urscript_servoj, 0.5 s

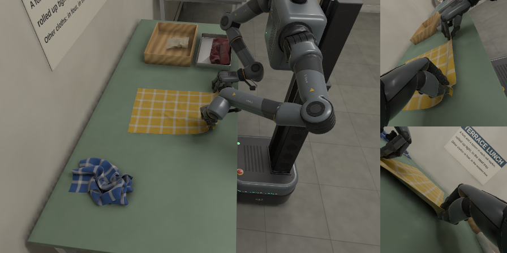R joints 46 29 -116 118 -34 -105 114, 343 23 32, 54 0 -84, 84 14 53, 0, tips 16 38 124, 24 49 124, 6 48 125, -14 43 56. L joints -20 79 -11 133 88 -45 -38, 358 258 31, -5 -3 -100, -41 91 0, 0, tips 16 -37 124, 24 -52 125, 6 -51 126, -14 -43 56. Torso joints 669. Base. Camera 391 1151 963, 5 -68 -73, -100 -8 1
servoj([0.8079, 0.5111, -2.0218, 2.0614, -0.5873, -1.8352, 1.9815]) # right
rq_move(255) # right
set_thumb([0.016, 0.038, 0.124]) # right
set_index([0.024, 0.049, 0.124]) # right
set_middle([0.006, 0.048, 0.125]) # right
set_ring([-0.014, 0.043, 0.056]) # right
servoj([-0.3445, 1.3796, -0.1972, 2.3154, 1.5293, -0.7830, -0.6703]) # left
rq_move(255) # left
set_thumb([0.016, -0.037, 0.124]) # left
set_index([0.024, -0.052, 0.125]) # left
set_middle([0.006, -0.051, 0.126]) # left
set_ring([-0.014, -0.043, 0.056]) # left
set_torso([0.669])
set_base([0.000, 0.000, 0.0000])

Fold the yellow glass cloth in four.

servoj([0.7650, 0.5201, -2.0008, 2.0505, -0.6251, -1.8163, 1.9564]) # right
rq_move(254) # right
set_thumb([0.019, 0.060, 0.116]) # right
set_index([0.023, 0.038, 0.120]) # right
set_middle([0.006, 0.038, 0.119]) # right
set_ring([-0.013, 0.042, 0.057]) # right
servoj([-0.3145, 1.3725, -0.2202, 2.2977, 1.5640, -0.8201, -0.7788]) # left
set_thumb([0.018, -0.057, 0.118]) # left
set_index([0.023, -0.043, 0.121]) # left
set_middle([0.006, -0.040, 0.120]) # left
set_ring([-0.013, -0.042, 0.056]) # left
set_base([0.000, 0.000, 0.0003])
